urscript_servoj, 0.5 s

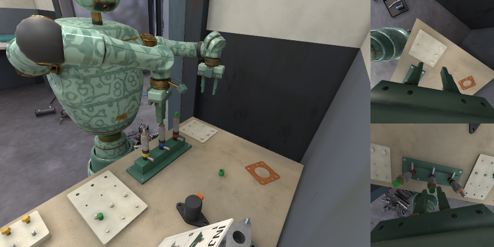R joints 116 11 -105 102 -101 90 -145, 416 5 202, 0 0 -100, 42 -91 0, 23. L joints 86 63 -65 117 140 -133 -151, 429 307 231, 0 0 -100, 95 31 0, 45. Torso joints 307. Base. Camera 843 -406 543, -52 68 -52, 77 63 6
servoj([2.0318, 0.1910, -1.8345, 1.7823, -1.7695, 1.5751, -2.5273]) # right
rq_move(201) # right
servoj([1.5077, 1.1078, -1.1329, 2.0364, 2.4498, -2.3134, -2.6335]) # left
rq_move(151) # left
set_torso([0.307])
set_base([0.000, 0.000, 0.0000])

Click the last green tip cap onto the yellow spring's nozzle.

servoj([2.0993, 0.3949, -1.8608, 1.8777, -1.7500, 1.6065, -2.6323]) # right
set_base([0.000, 0.000, 0.0002])
